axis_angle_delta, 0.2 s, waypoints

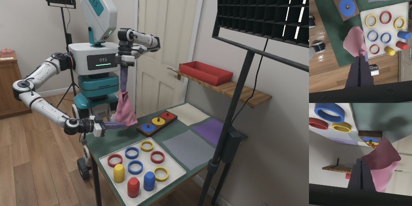R 536 -63 140, 9 96 -26, -100 9 0, 2. L 493 -35 341, 15 -14 -98, 99 -4 15, 3. Base. Camera 1251 -425 723, -69 55 -48, 59 80 8

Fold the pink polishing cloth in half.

right position: -0.8 -0.9 0.5; rotation: -0.93 0.15 0.35 2.9; gripper: 0.1
left position: -0.6 0.2 -0.1; rotation: 0.08 -0.13 -0.99 7.1; gripper: 0.5
base: 0.0 0.0 0.0
